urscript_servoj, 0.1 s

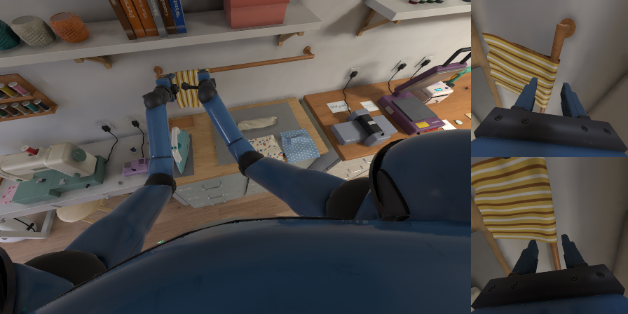R joints -20 38 74 -28 -44 117, 821 -22 1224, 95 0 -31, 31 1 95, 47. L joints -4 34 80 15 -44 -100, 823 124 1222, 92 -25 -30, 31 0 95, 47. Torso joints 807. Base. Camera 94 -9 1715, 47 -11 -88, -23 -97 0
servoj([-0.3455, 0.6663, 1.2846, -0.4854, -0.7711, 2.0389]) # right
rq_move(128) # right
servoj([-0.0772, 0.5989, 1.4013, 0.2539, -0.7596, -1.7394]) # left
rq_move(129) # left
set_torso([0.807])
set_base([0.000, 0.000, 0.0000])

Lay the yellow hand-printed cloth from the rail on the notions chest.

servoj([-0.3403, 0.6637, 1.2886, -0.4763, -0.7696, 2.0325]) # right
servoj([-0.0828, 0.6004, 1.3995, 0.2441, -0.7586, -1.7328]) # left
set_base([0.000, 0.003, 0.0004])
